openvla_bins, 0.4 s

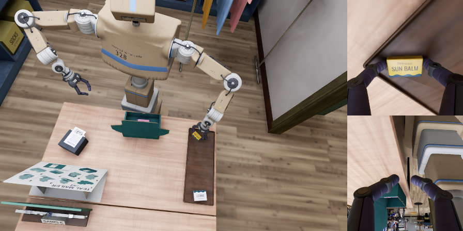R -559 -158 1289, 36 51 78, 26 -86 44, 19, tips 0 -18 146, 0 17 147. L 169 136 1387, -20 48 85, 68 70 -23, 59, tips 0 38 146, 0 -38 147. Base. Camera 1303, 13 -42 -90

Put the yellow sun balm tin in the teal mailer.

128 128 128 128 128 128 39 128 128 128 128 128 128 129 125 122 128 128 128 84 128 121 126 128 140 125 128 128 128
